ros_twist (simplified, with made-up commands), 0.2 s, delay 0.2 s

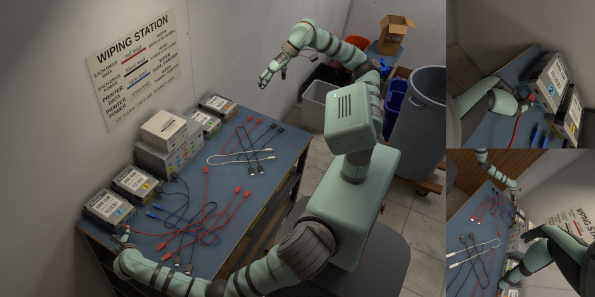R 420 -308 363, 16 -8 -98, 42 91 0, 81, tips 13 -10 103, 18 89 104, 3 90 105. L 616 320 38, 43 -89 -13, -52 -36 77, 0, tips 25 -35 103, 14 -45 106, 5 -37 56. Base. Camera -30 704 1132, 39 -58 -71, -84 -55 0

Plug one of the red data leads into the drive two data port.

right_twist: {linear: {x: 0.000, y: 0.000, z: 0.000}, angular: {x: 0.00, y: 0.00, z: 0.00}}
right_gripper: {position: 0.081}
right_thumb: {thumb_x: 0.000, thumb_y: 0.000, thumb_z: 0.000}
right_index: {index_x: 0.000, index_y: 0.000, index_z: 0.000}
right_middle: {middle_x: 0.000, middle_y: 0.000, middle_z: 0.000}
left_twist: {linear: {x: 0.003, y: 0.001, z: -0.002}, angular: {x: 0.03, y: -0.03, z: 0.01}}
left_gripper: {position: 0.000}
left_thumb: {thumb_x: 0.000, thumb_y: -0.008, thumb_z: -0.004}
left_index: {index_x: 0.003, index_y: 0.006, index_z: -0.005}
left_middle: {middle_x: 0.000, middle_y: 0.000, middle_z: 0.000}
cmd_vel: {linear: {x: 0.000, y: 0.000}, angular: {z: 0.00}}
